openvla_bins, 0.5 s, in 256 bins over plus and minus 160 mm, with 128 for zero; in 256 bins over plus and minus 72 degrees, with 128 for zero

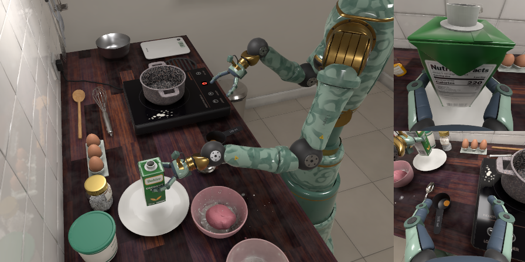R 76 -141 1021, -69 72 6, -55 -57 61, 76, tips 0 -44 96, 0 44 97. L -114 127 817, -92 39 -7, -32 -63 70, 48, tips 0 28 96, 0 -31 97. Camera 773, 0 -73 -68

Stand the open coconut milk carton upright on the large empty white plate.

128 128 128 128 128 128 233 128 128 128 128 128 128 126 153 153 129 128 128 102 128 128 128 128 128 128
